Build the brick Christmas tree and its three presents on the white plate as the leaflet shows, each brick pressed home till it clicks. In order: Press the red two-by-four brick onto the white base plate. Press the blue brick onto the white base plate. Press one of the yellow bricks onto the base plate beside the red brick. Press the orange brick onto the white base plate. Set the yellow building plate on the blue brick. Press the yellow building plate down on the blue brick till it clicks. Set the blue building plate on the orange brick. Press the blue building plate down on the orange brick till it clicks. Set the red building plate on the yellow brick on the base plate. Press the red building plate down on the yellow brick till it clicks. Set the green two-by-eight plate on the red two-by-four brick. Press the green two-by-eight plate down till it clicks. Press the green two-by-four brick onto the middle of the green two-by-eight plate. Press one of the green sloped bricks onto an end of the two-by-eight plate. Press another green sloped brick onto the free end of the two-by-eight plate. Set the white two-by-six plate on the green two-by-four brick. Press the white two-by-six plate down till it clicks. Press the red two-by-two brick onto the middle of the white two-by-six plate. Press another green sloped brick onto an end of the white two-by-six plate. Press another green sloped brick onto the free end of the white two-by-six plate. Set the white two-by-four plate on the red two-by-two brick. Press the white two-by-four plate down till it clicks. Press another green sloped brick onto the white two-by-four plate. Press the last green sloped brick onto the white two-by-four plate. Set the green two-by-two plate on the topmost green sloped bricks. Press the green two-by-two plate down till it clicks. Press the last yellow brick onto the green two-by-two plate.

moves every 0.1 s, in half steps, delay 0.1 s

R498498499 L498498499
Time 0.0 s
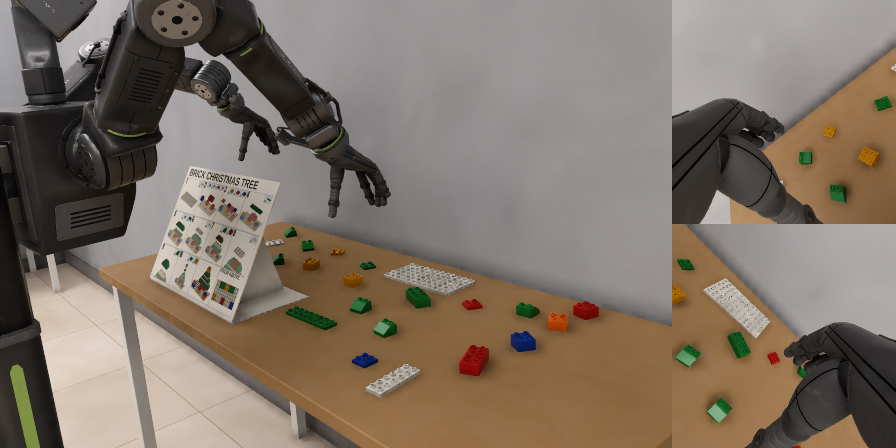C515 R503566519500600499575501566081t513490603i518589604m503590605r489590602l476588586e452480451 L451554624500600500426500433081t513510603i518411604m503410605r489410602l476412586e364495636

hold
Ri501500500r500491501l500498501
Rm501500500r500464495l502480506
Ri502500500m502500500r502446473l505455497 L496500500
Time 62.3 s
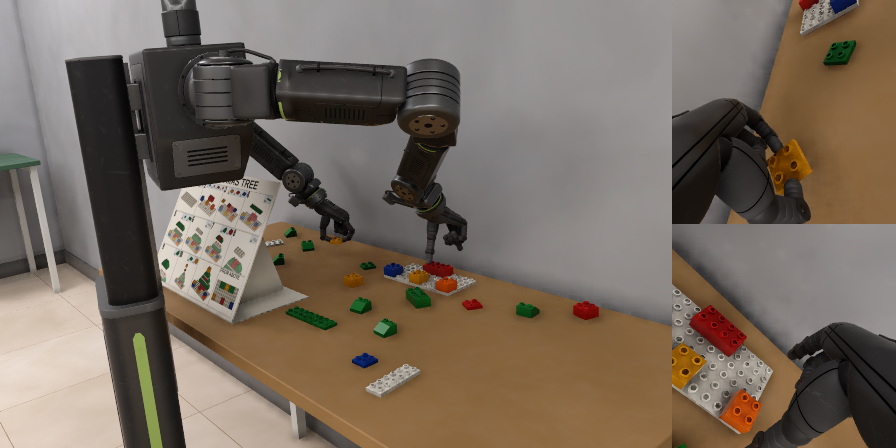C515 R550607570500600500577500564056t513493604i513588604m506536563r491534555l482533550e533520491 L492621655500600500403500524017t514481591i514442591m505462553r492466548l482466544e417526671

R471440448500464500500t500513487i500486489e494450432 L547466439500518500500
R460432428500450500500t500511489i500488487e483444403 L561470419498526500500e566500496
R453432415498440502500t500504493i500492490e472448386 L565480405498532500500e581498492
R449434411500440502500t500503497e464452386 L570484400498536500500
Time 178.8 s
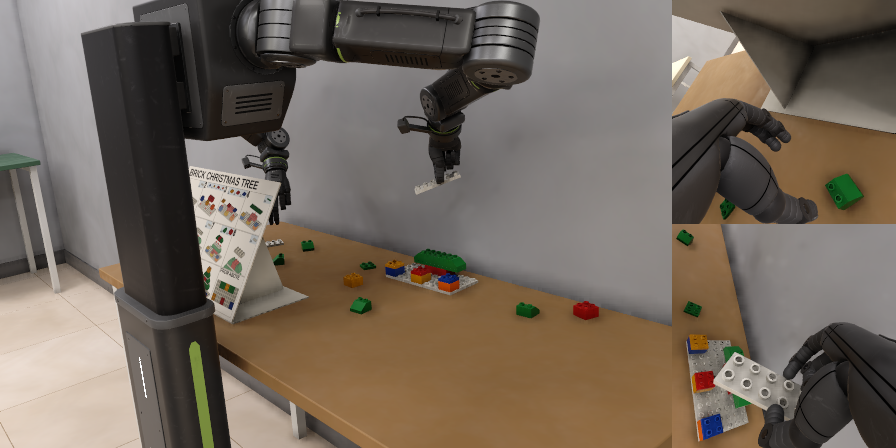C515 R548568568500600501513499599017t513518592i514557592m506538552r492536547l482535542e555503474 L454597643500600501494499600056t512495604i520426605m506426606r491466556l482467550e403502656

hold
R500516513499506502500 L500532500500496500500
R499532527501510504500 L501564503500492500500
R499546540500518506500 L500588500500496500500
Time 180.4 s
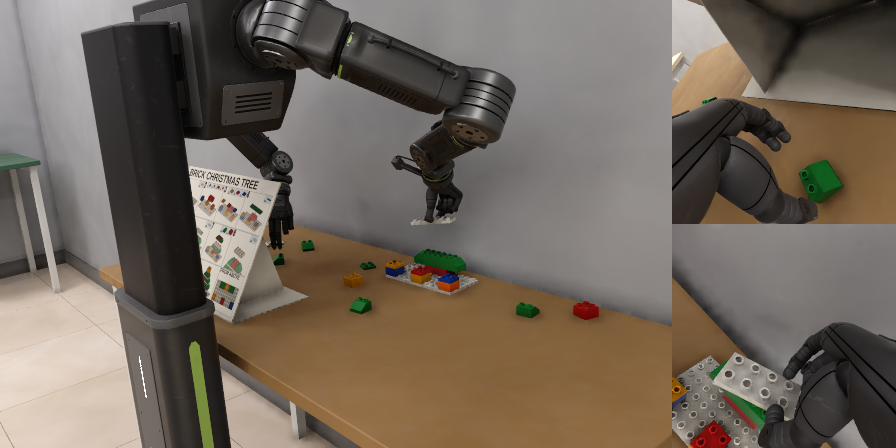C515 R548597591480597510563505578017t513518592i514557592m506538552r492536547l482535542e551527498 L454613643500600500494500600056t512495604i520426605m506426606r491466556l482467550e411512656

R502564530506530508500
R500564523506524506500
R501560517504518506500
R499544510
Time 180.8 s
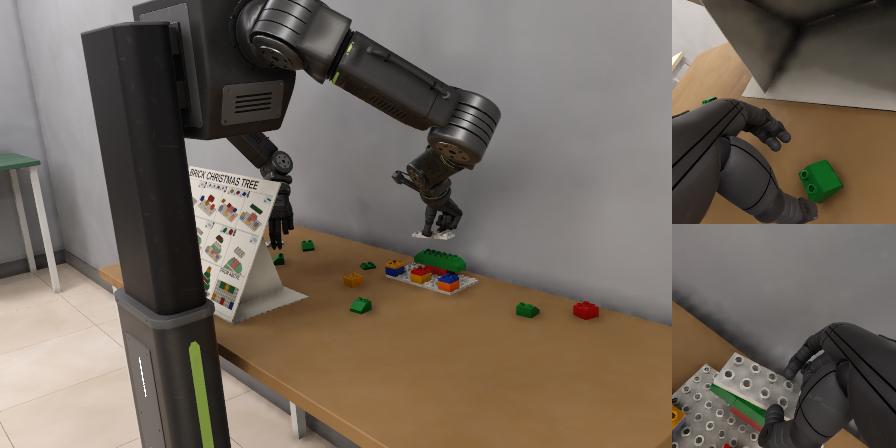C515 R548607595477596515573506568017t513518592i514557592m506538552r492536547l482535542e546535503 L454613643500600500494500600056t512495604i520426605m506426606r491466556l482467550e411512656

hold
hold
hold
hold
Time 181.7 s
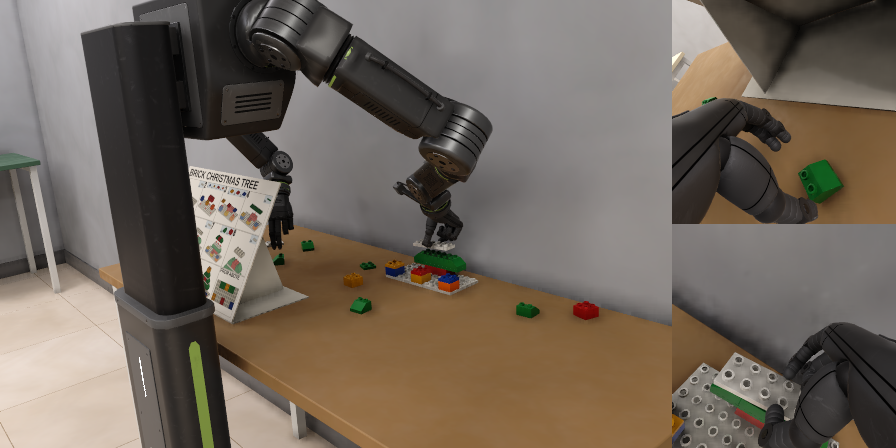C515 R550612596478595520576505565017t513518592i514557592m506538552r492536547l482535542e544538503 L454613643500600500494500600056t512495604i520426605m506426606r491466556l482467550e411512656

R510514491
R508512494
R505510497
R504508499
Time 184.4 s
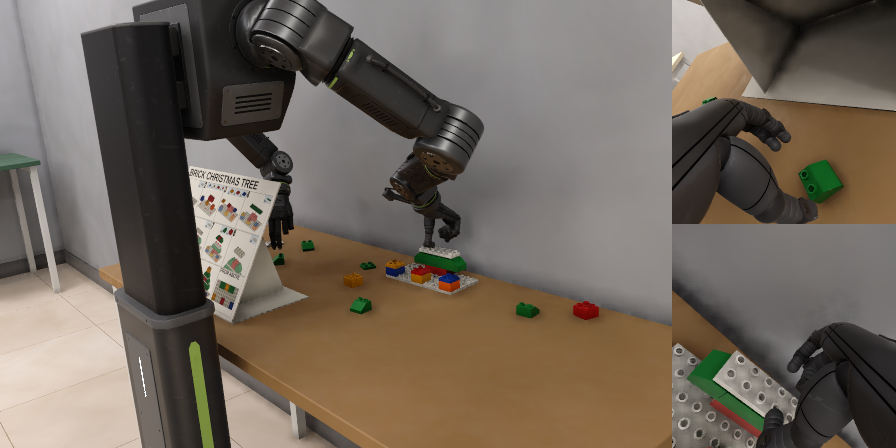C515 R551611595500600500577501564024t513514590i513565591m506536562r492534554l482532549e543538511 L454613643500600500494500600056t512495604i520426605m506426606r491466556l482467550e411512656

Rt501504500
R499502497t501503500i501495500
Ri500495500
R501502498t500502500i500495500
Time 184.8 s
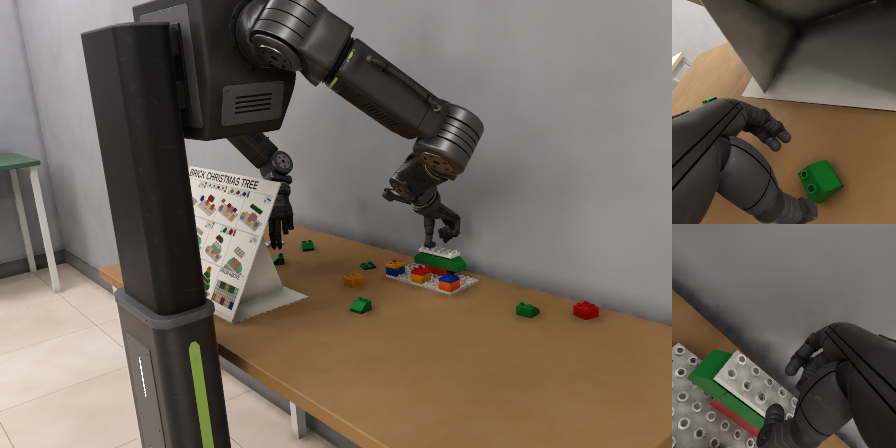C515 R551612595500600500577500564017t514518590i514559591m506536562r492534556l482532550e543539511 L454613643500600500494500600056t512495604i520426605m506426606r491466556l482467550e411512656

R501502498t500503500i500495500
Rt500504500i500495500
R499502497i501495500
R499502497t501504500i501495500e503496505
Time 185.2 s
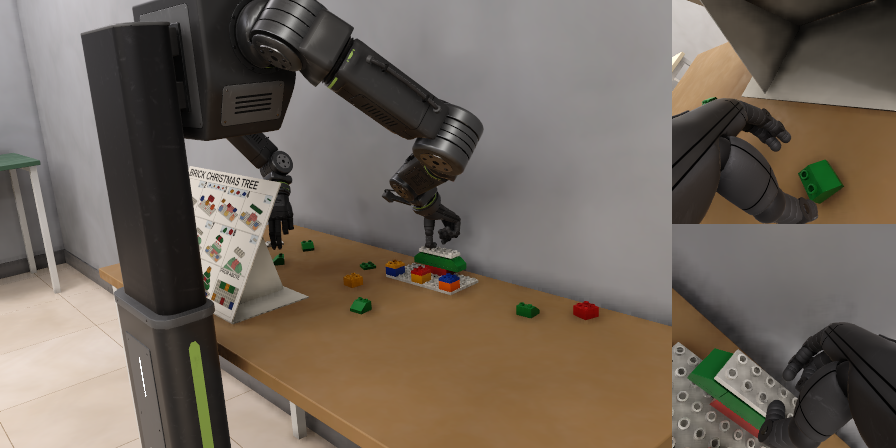C515 R551612595500600500577500564010t514522590i515553592m506536562r492534556l482532550e543539511 L454613643500600500494500600056t512495604i520426605m506426606r491466556l482467550e411512656

R499502497t501504500i501495500
R501502498t500504500i500495500
R501502498t500503500i500495500
R501508498t500503500i501495500
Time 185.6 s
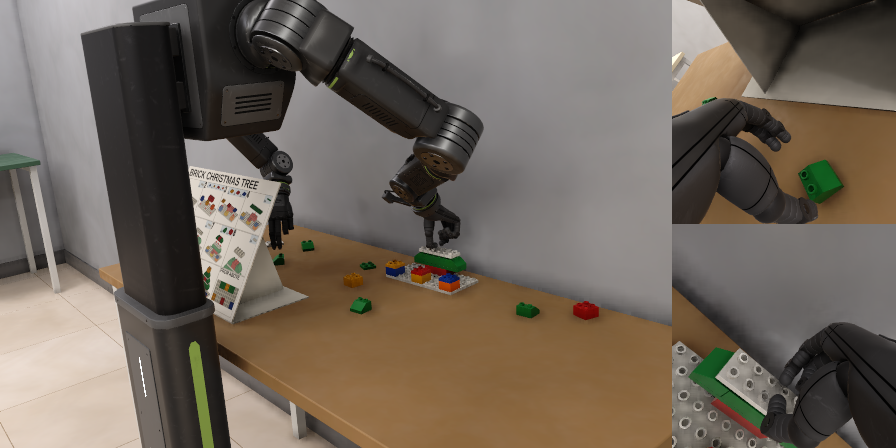C515 R551613595500600500577500564003t515526591i515547592m506536562r492534556l482532550e543538511 L454613643500600500494500600056t512495604i520426605m506426606r491466556l482467550e411512656

R499512497t500503500
R499516497t500504500
R499518497t500505500
R499522497t500505500
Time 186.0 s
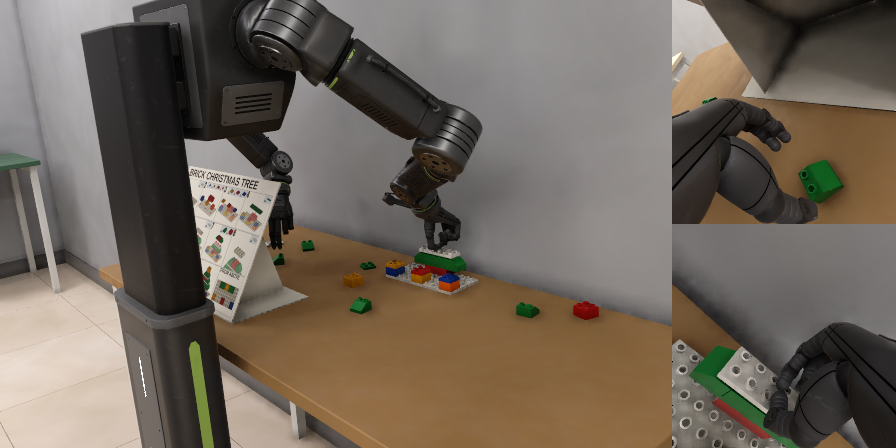C515 R552614596500600500577500564000t515530590i517542591m506536562r492534556l482532550e542539512 L454613643500600500494500600056t512495604i520426605m506426606r491466556l482467550e411512656

R499528496
R499534496t500503501
R499538496t500503501
Ri499500502
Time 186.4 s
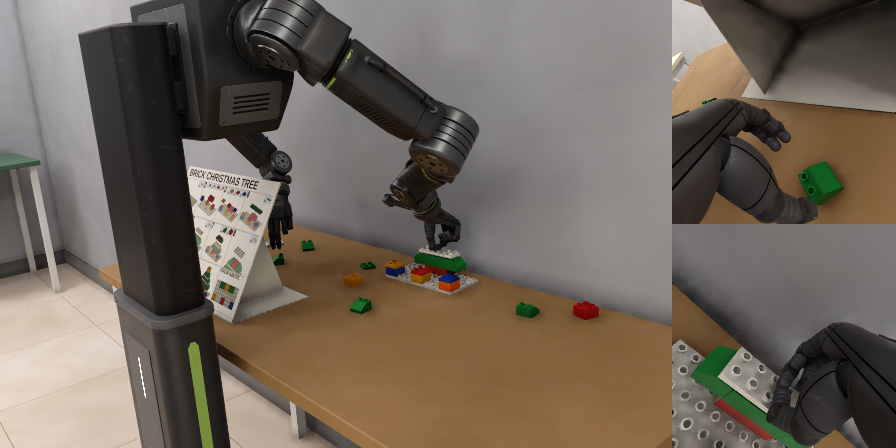C515 R551615596501600501577499564000t515533589i517542589m506536562r492534556l482532550e542540512 L453613643500600500494500600056t512495604i520426605m506426606r491466556l482467550e411512656

hold
Rt500502502
hold
R500518494t501501500i500500501r500500499
R500504494t502506498i501496499m500500498r500500498l500501498
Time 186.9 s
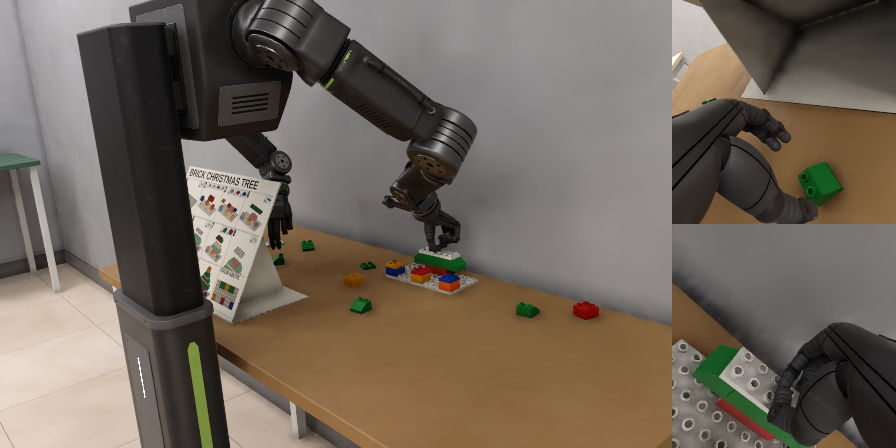C515 R551615596501600502576499564000t514533589i516542589m506536562r492534556l482532550e541540512 L453613643500600500494500600056t512495604i520426605m506426606r491466556l482467550e411512656

R500492494t502509495i502492496m500500497r500500497l501500498
R499478496l501500498
R498468495m500500497r500500498l501500498
R498462495t502510495i502491495m500500497r500500498e515480494
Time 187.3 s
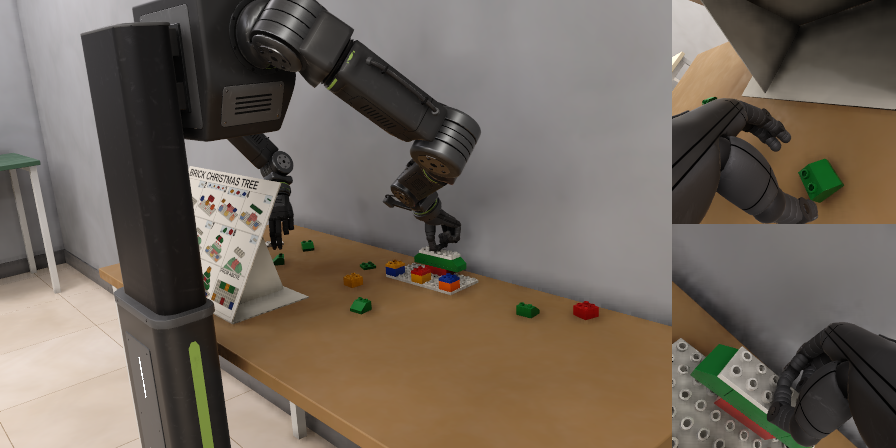C515 R552614596500600500577500564000t514533589i516542590m506536559r492534553l483533548e542539511 L454614643500600500494500600056t512495604i520426605m506426606r491466556l482467550e411512656

R498470495t502511495r500500498l500500498
Rm500500497r500500498l500500498
Ri502490494r500500498
Rt502512494m500500498r500500498l500501498
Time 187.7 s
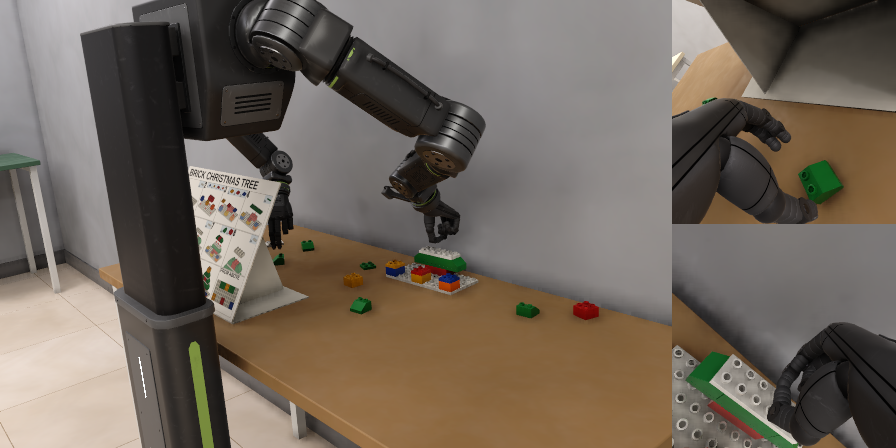C515 R551610595500600500577500564000t514534590i516542590m506536556r492533550l482533545e544537511 L454613643500600500494500600056t512495604i520426605m506426606r491466556l482467550e411512656

Rm500500498l500500499
R503482486t501506497i501496497m500500499
R506460470500502500500t499490503i498512503m500500504r500500503l500500501
R517440443500508500500t499476505i497526505m500499506l500500504
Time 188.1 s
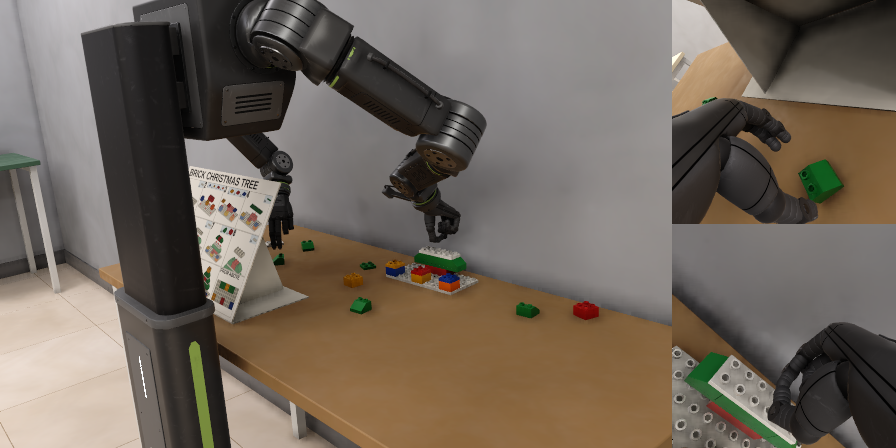C515 R552609595500600500577500564000t514534590i517542591m506536554r492533549l482533544e545536509 L454613643500600500494500600056t512495604i520426605m506426606r491466556l482467550e411512656

R529430415500514500500t499472505i497529505m500499506r500500506
R544432388500520500500t499478503i498522502m499501505r500501504e531454396
R557438369500524500500t499489500i499511500e527450384
R570452357499530502500l500500501e518446379
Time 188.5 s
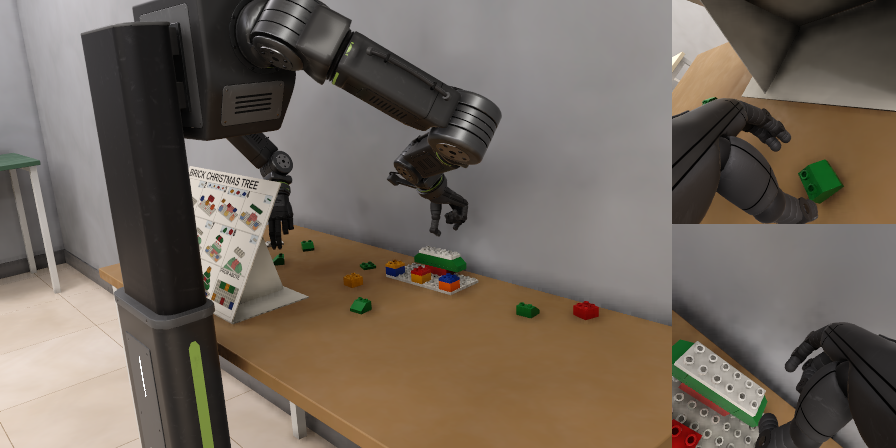C515 R556598582501600500581499558035t513507596i513572596m505536561r492534555l482533548e550530494 L454613643500600500494500600056t512495604i520426605m506426606r491466556l482467550e411512656

R579466354499534502500t500500499i499501500m500500501l500500501e507448380
R588480353499534502500l500500502e498450387
R594494354500532500500e491452396
R598506360500528500500
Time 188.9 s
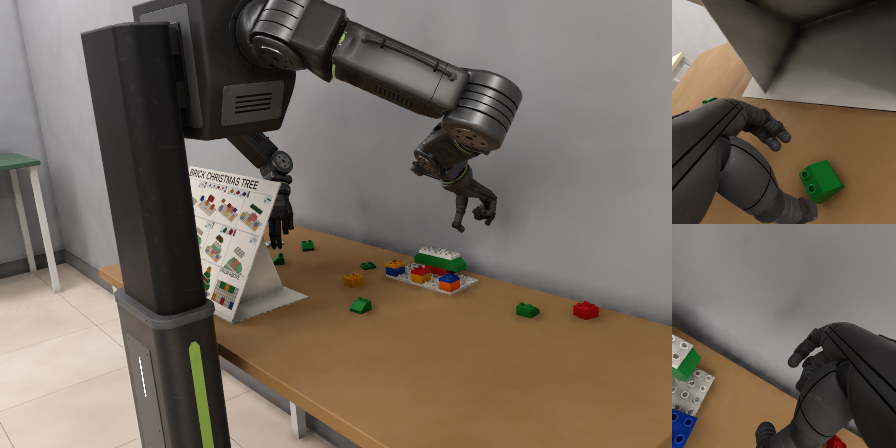C515 R569593560500600500590500544037t513505595i512574596m505537563r492534555l482533550e550522476 L454613643500600500494500600056t512495604i520426605m506426606r491466556l482467550e411512656

R603518364500522500500
R606532369
R608544376500504500500
R604556387498496499500
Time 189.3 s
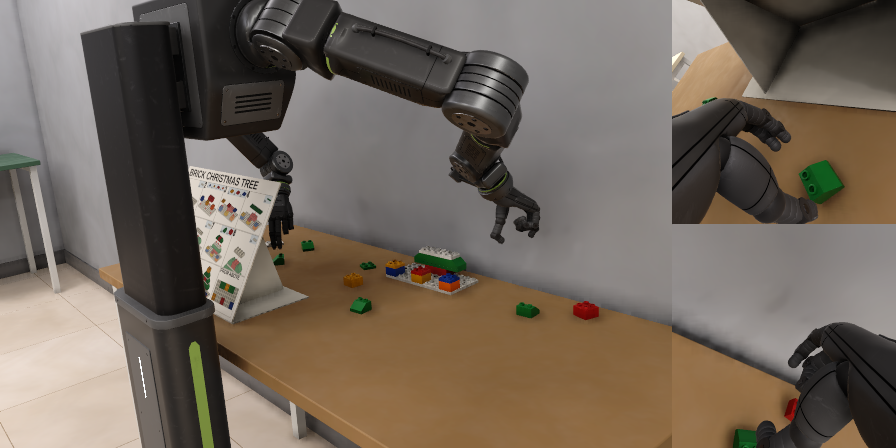C515 R585596539500600500594500534037t513505595i512574596m505537563r492534555l482533550e547517465 L454613643500600500494500600056t512495604i520426605m506426606r491466556l482467550e411512656

R599568401498492499500
R581572422
R559572444501494498500e503522522
R534554467
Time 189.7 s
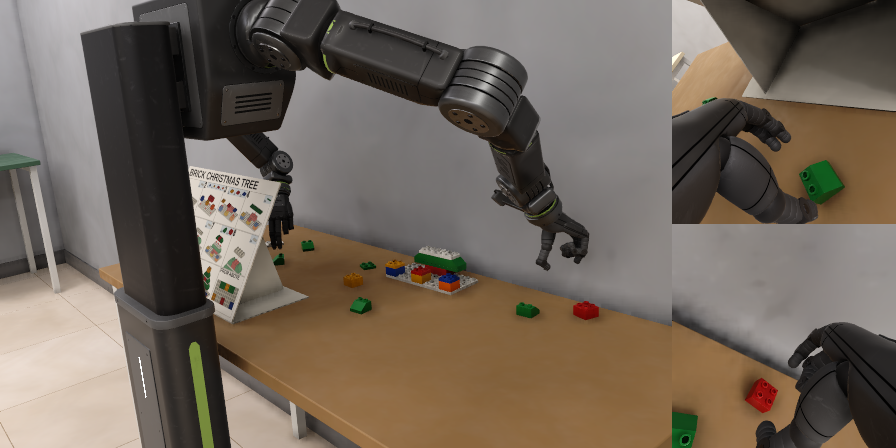C515 R599607524499600500593501537037t513505595i512574596m505537563r492534555l482533550e547519464 L454613643500600500494500600056t512495604i520426605m506426606r491466556l482467550e411512656

R517532482
hold
hold
R498500499
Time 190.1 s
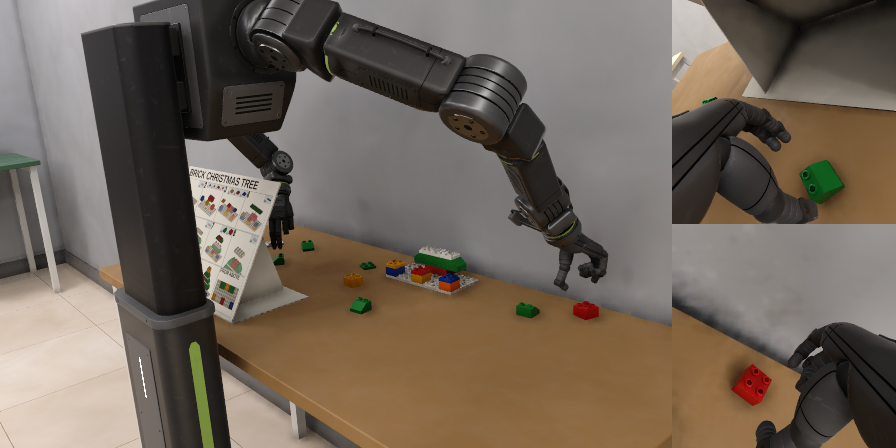C515 R603612521500600500593500538037t513505595i512574596m505537563r492534555l482533550e547520466 L454613643500600500494500600056t512495604i520426605m506426606r491466556l482467550e411512656

hold
hold
hold
hold
R497498501
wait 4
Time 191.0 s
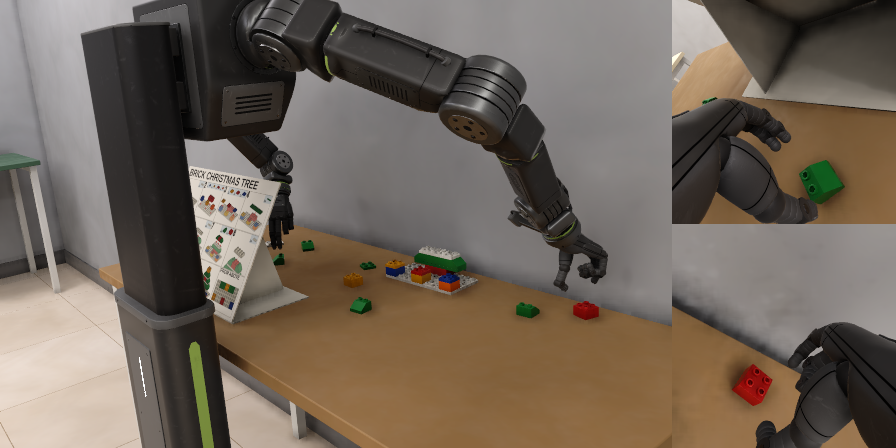C515 R603612522500600500593500538037t513505595i512574596m505537563r492534555l482533550e547520466 L454613643500600500494500600056t512495604i520426605m506426606r491466556l482467550e411512656

Rt500499501i501501501m500500501
Rt500496506i502505506m500502513
Rt502490508i504511508m499516532
Rt502487507i505511506m499537539
Rt501489503i505508502m500545528
Rt499494500m501536512
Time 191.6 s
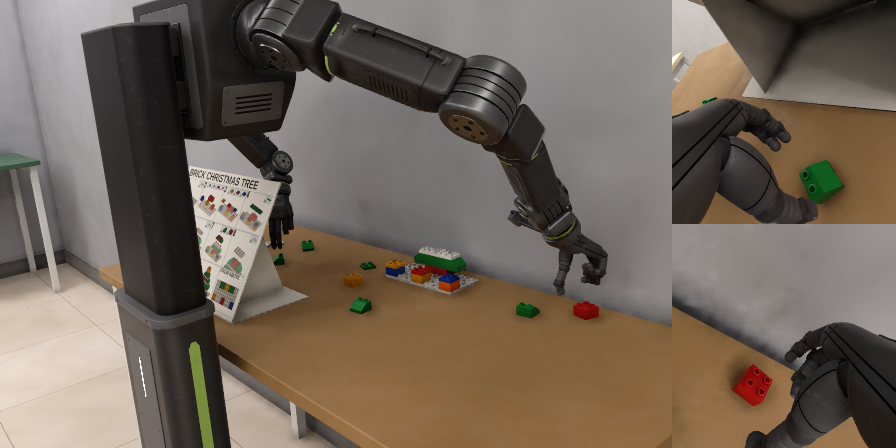C515 R603612522500600500593500538066t514494603i517586604m504559600r492534555l482533550e547520466 L454613643500600500494500600056t512495604i520426605m506426606r491466556l482467550e411512656

Rt498497500m501522502
hold
Ri501501500m501505499
hold
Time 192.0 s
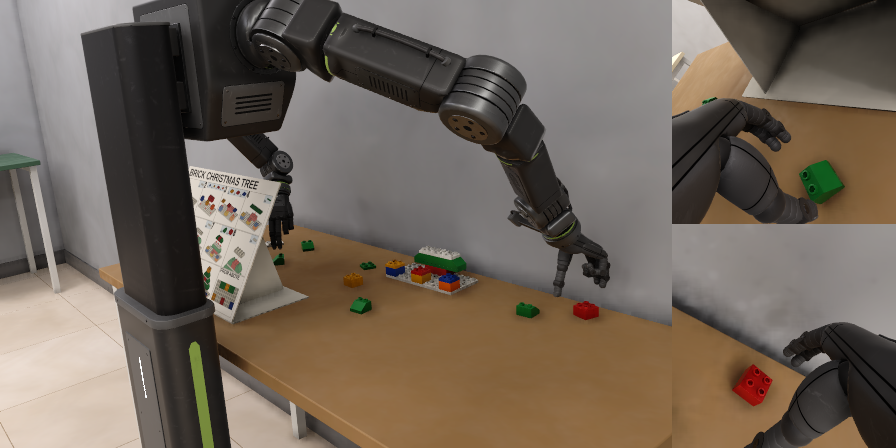C515 R603612522500600500593500538081t513489603i519589604m505589606r492534555l482533550e547520466 L454613643500600500494500600056t512495604i520426605m506426606r491466556l482467550e411512656

hold
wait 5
R500482506500498500500t500508501i500493501m500497500
R504470514500494500500t500513501i500487501m500491500
R518484523500498500500t500514501i500486501m500487500
